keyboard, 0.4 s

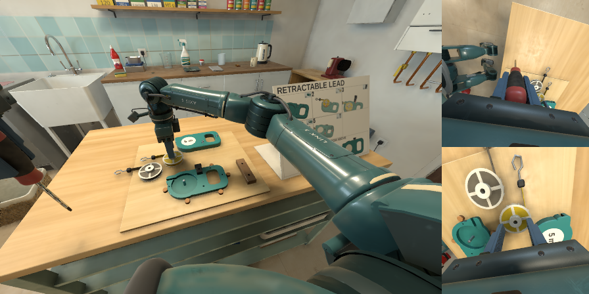R -179 337 408, 0 100 -1, -29 1 96, 46. L -326 162 166, -1 100 0, -28 0 96, 29. Base. Camera 395, 0 62 78, 100 0 0

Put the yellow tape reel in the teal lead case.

R> d1 f11 w1 L> x28
